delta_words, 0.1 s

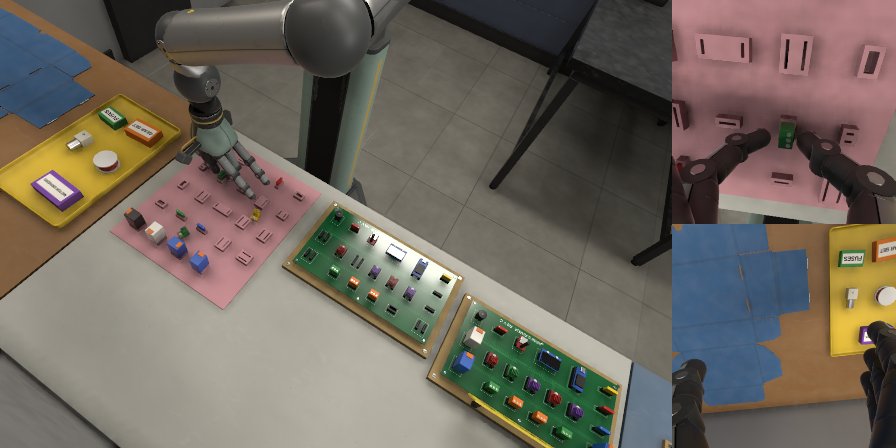R -622 396 743, 0 100 0, 82 0 -57, 126, tips 0 -75 145, 23 74 147, 0 74 147, -23 74 147. L -160 699 564, 8 100 -4, -85 9 52, 21, tips 0 20 145, 23 -100 132, 0 -19 147, -23 -102 129. Base. Camera 728, 11 84 54, 99 -13 0

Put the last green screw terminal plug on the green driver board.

R right 0 L down 5 near 1 tipaway 0 open 1t500500501i500497497m500500500r500500499 B500500500
